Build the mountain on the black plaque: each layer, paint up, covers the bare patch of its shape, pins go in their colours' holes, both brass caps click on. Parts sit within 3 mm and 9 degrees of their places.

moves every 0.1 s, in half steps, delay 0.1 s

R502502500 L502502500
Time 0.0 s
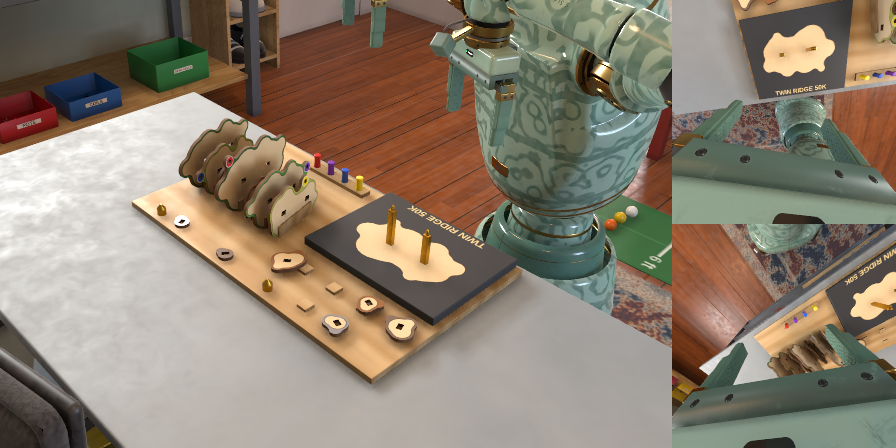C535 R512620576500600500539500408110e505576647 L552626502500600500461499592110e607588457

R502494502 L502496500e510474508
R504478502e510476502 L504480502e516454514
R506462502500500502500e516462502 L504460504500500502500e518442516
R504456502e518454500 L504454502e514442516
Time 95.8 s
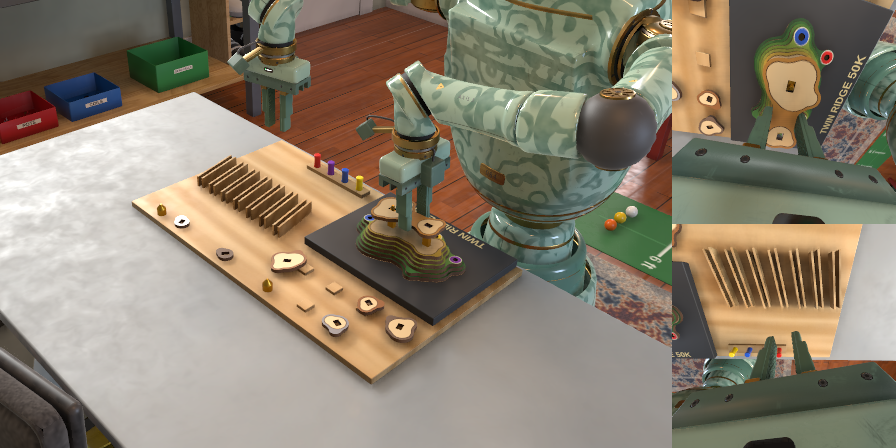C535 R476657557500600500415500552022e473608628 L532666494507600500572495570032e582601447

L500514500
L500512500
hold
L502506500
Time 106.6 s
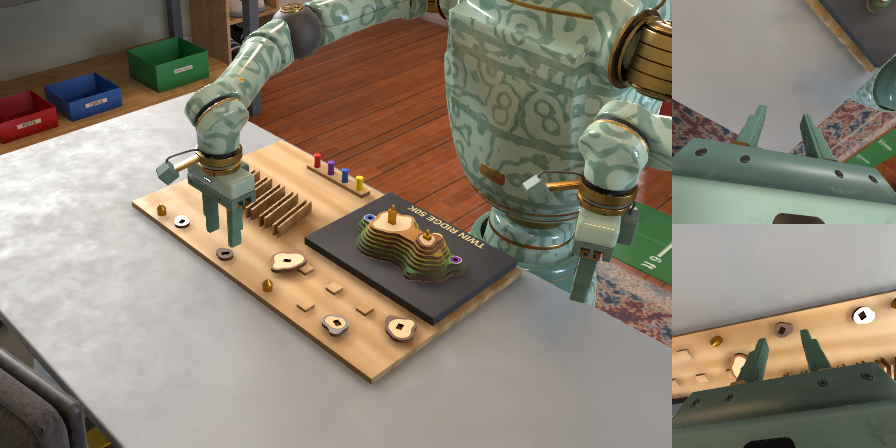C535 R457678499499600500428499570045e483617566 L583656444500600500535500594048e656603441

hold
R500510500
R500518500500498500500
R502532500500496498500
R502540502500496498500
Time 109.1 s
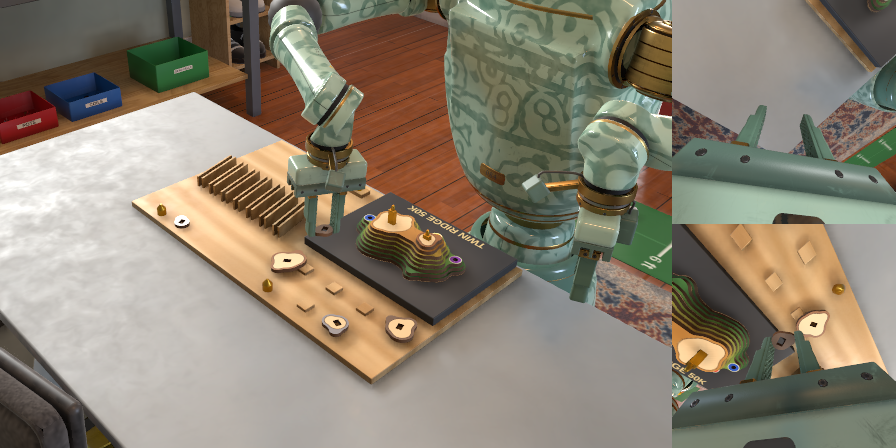C535 R499670494495600500409496459030e484610563 L583656444500600500535500594048e655603441

R606474489504416502500
R606476489504418502500
R602484489504420502500
R594494489504426500500
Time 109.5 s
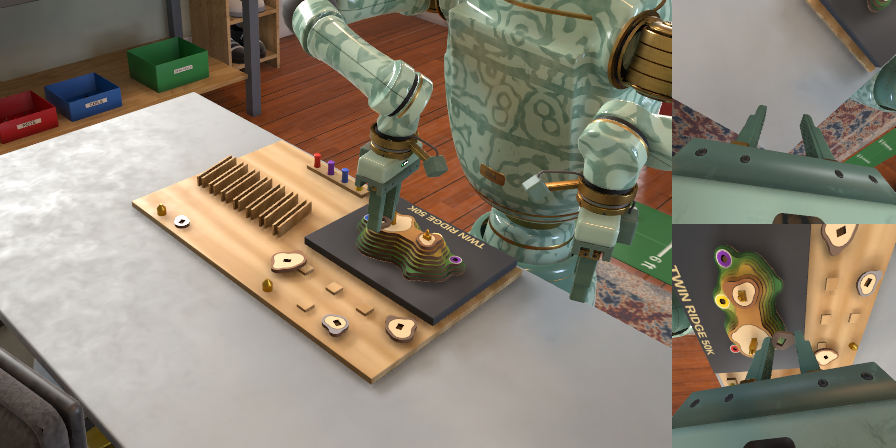C535 R524664492493600500456497410030e493602552 L583656444500600500535500594048e655603441

R572504493504446500500
R542510497502468500500
R518510500500484500500
R506506500
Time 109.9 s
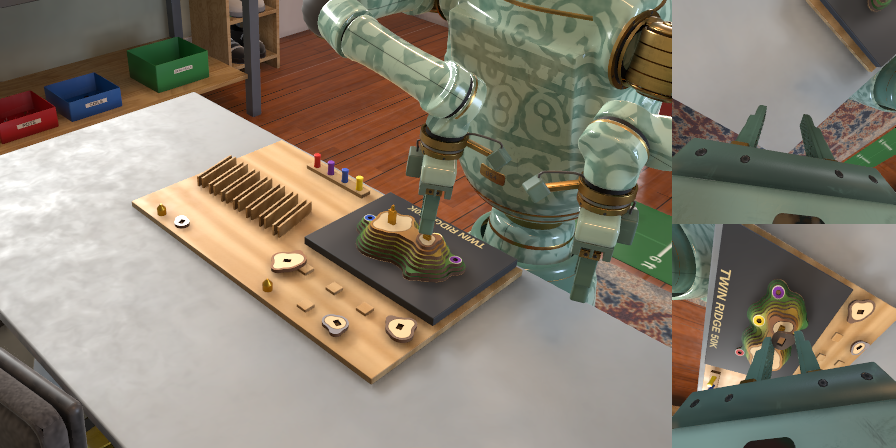C535 R537664490492600500488499401030e498601547 L583656444500600500535500594048e655603441

hold
hold
R500504500500502500500
R498508498
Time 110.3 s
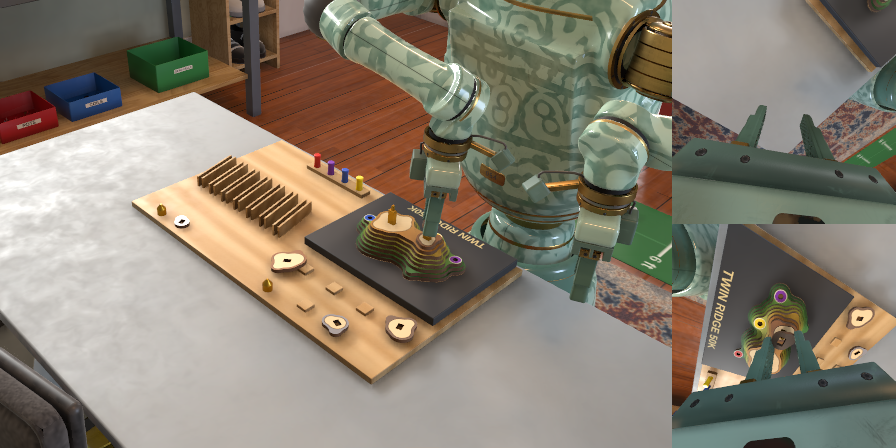C535 R538665490493600500491499400030e499601547 L583656444500600500535500594048e655603441

R500512498500502500500
R500516500
R500516502
R500512502
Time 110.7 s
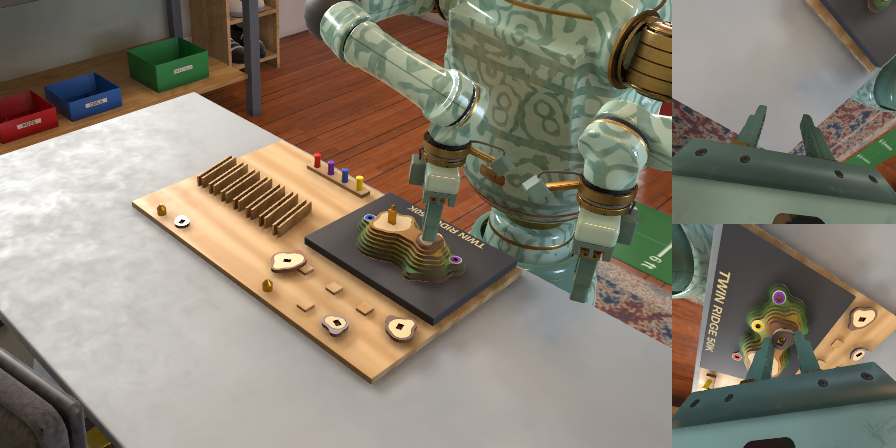C535 R537668490493600500490499401030e499603547 L583656444500600500535500594048e655603441

R500508500
R500506500
R498504502
R496504502
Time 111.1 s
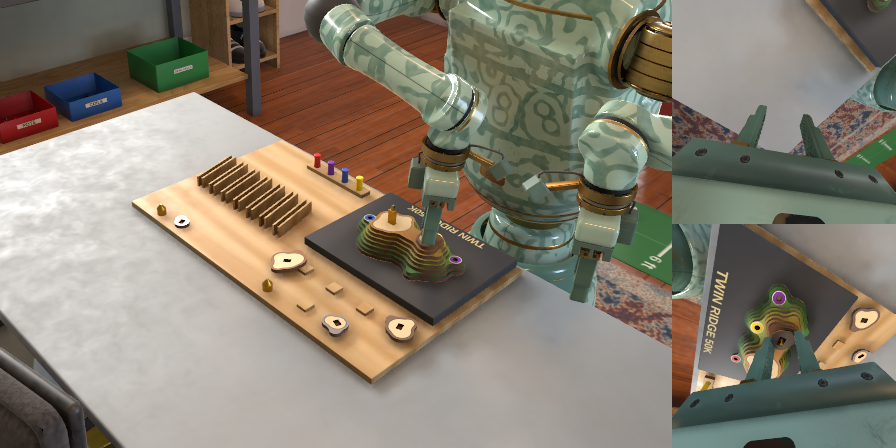C535 R537669490493600500490499401030e499604547 L583656444500600500535500594048e655603441

R496502502
R498502502
R502504500
R504506500
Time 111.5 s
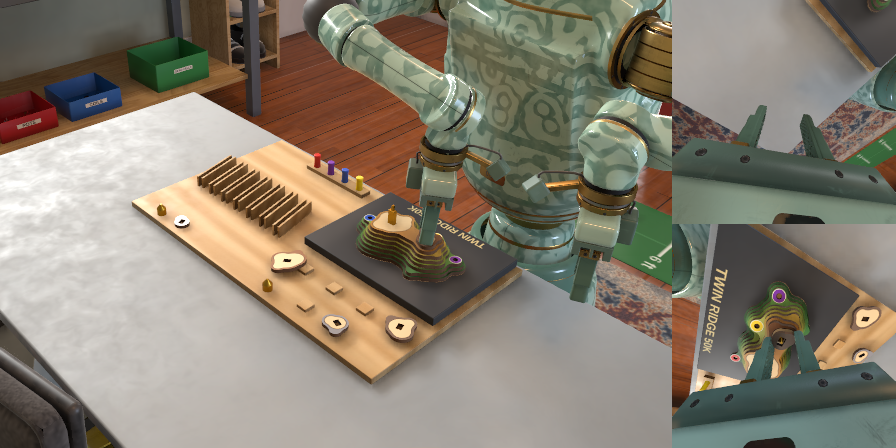C535 R537669490493600500490499401030e498604547 L583656444500600500535500594048e655603441

hold
hold
R498500502498500504500
R496498502496502506500e498494502
